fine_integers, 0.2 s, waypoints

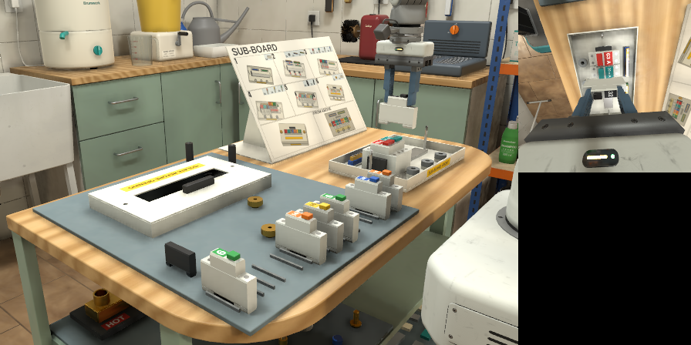R 452 -329 164, 0 1 -100, 100 -3 0, 44. Base. Camera -10 674 373, 62 -71 -34, -76 -65 -1
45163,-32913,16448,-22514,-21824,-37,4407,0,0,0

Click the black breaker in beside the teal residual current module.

45440,-34324,15326,-22609,-21836,14,3461,2,-6,5
